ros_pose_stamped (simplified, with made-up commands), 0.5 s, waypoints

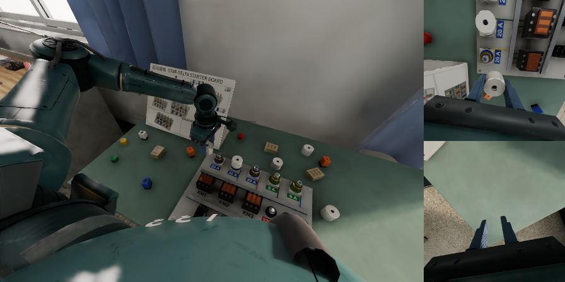R 300 -449 171, 0 1 -100, 94 -34 0, 29. L 437 208 110, 0 -1 -100, -99 15 0, 39. Base. Head 25 47. Camera 102 34 550, 62 29 -73, 42 -91 0
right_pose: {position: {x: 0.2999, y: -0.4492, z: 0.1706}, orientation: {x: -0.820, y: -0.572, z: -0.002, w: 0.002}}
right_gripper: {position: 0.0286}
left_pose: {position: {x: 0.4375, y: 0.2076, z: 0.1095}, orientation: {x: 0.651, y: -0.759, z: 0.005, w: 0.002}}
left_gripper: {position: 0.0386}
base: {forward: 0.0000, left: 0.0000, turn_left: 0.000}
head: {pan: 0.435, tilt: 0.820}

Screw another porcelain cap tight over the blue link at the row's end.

right_pose: {position: {x: 0.2998, y: -0.4492, z: 0.1706}, orientation: {x: -0.820, y: -0.572, z: -0.002, w: 0.002}}
left_pose: {position: {x: 0.4633, y: 0.1695, z: 0.0918}, orientation: {x: 0.771, y: -0.637, z: 0.006, w: 0.003}}
left_gripper: {position: 0.0287}
base: {forward: 0.0000, left: 0.0001, turn_left: 0.000}
